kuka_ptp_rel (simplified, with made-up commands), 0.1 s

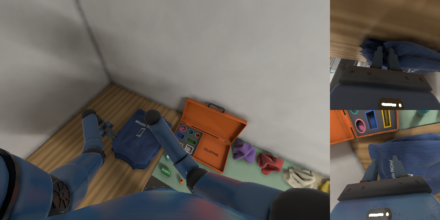R joints -40 17 94 -16 -103 -28, 483 48 962, 27 -13 -96, -86 42 -30, 43. L joints 31 25 57 19 -109 -145, 453 357 851, -24 -49 -84, 90 -44 0, 18. Torso joints 771. Base. Head 3 54. Camera 103 4 1687, 58 3 -81, 5 -100 0

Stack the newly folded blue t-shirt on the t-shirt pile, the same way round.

L: PTP_REL {A1 0.06, A2 -0.22, A3 1.28, A4 -0.27, A5 -0.58, A6 0.19}
